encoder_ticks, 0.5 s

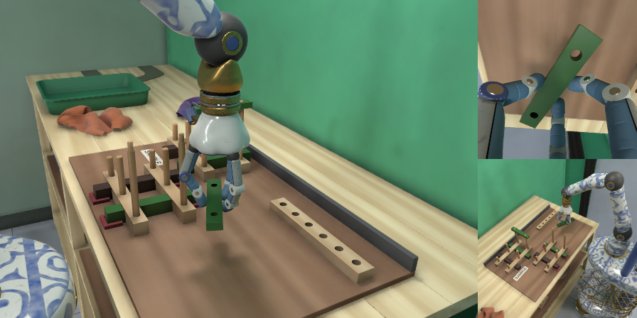R joints -8 17 -7 112 3 51 24, 464 17 131, -1 0 -100, 91 -41 -1, 28, tips 0 -25 147, 17 11 145, -17 11 146. Torso joints 488. Base. Camera 195 -541 472, 44 81 -40, 88 -47 2
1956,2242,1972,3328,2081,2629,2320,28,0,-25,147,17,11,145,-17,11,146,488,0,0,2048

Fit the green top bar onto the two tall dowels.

1871,2183,1958,3300,2084,2720,2632,13,0,-13,142,16,3,144,-15,2,144,488,0,0,2048
